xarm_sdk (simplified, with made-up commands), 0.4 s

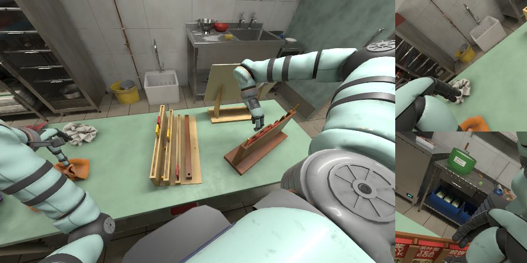R 307 -435 222, -17 -22 -96, -91 40 7, 22, tips 13 22 105, 20 56 106, 5 57 106. L 485 199 238, 0 0 -100, -100 0 0, 81, tips 13 10 103, 18 -89 104, 3 -90 105. Base. Head -29 46. Camera 108 -40 606, 55 -33 -77, -48 -88 4
right.set_servo_cartesian([307.4, -434.5, 222.0, 176.0, -15.3, -112.6])
right.set_gripper_position(232)
right.move_thumb(12.6, 21.9, 104.6)
right.move_index(19.6, 56.4, 105.6)
right.move_middle(5.0, 56.8, 105.7)
left.set_servo_cartesian([484.5, 199.4, 238.1, 179.8, 0.1, -90.0])
left.set_gripper_position(850)
left.move_thumb(12.7, 10.3, 103.3)
left.move_index(17.8, -89.0, 104.3)
left.move_middle(3.4, -89.5, 105.2)
base.move(0.0, 0.0, 0.0)
head.move(-28.6, 45.8)

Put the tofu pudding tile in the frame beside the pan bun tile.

right.set_servo_cartesian([316.6, -331.1, 204.4, 174.1, -17.1, -139.4])
right.set_gripper_position(237)
right.move_thumb(12.7, 22.0, 104.6)
right.move_index(19.5, 56.5, 105.6)
left.set_servo_cartesian([483.9, 199.2, 238.4, 179.8, 0.1, -90.0])
base.move(0.1, 0.2, 0.0)
